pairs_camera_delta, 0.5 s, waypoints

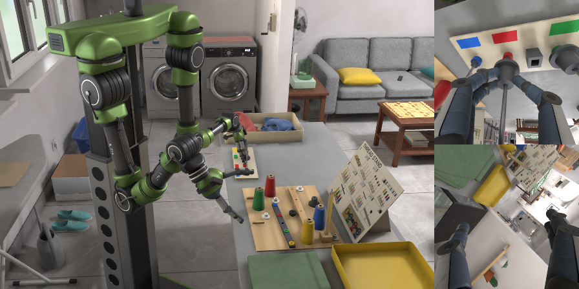R 79 151 1263, 84 34 41, 19 -91 37, 126, tips 0 -75 146, 12 74 147, -12 74 147. L 148 46 2221, 32 89 34, 24 -42 88, 20, tips 0 19 145, 12 -19 147, -12 -17 146. Base. Camera 1932, 0 -89 -45

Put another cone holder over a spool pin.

R: position x=+0 y=+0 z=+0 index index_x=+0 index_y=+0 index_z=+0 middle middle_x=+0 middle_y=+0 middle_z=+0 | L: position x=+0 y=+21 z=+11 rotation rx=+0.2 ry=-0.1 rz=-0.1 grip=-15 thumb thumb_x=+0 thumb_y=-5 thumb_z=-2 index index_x=+0 index_y=+6 index_z=-2 middle middle_x=+0 middle_y=+2 middle_z=-1 | base forward=+0 left=+0 turn_left=+0.0
